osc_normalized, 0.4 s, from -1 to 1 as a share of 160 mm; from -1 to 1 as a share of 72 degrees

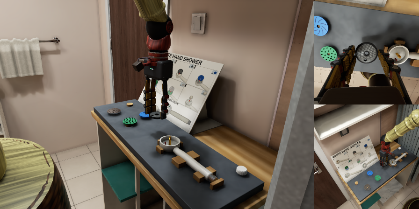R 556 175 121, -1 1 -100, 11 -99 -1, 55. Camera 134 -407 422, 55 75 -36, 81 -58 2

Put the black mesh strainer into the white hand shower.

[-0.094, -0.505, -0.059, 0.008, -0.001, 0.018, 0.23]
